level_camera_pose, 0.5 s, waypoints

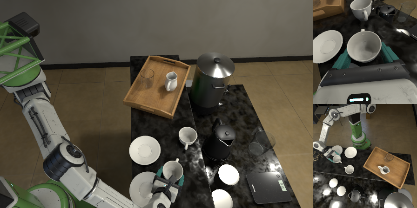R 91 873 289, 33 54 77, 92 0 -39, 84. Camera 916, 2 79 61, 100 -3 0
R523718322533554577592500461084

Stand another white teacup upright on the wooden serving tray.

R522717321534555577592500460094
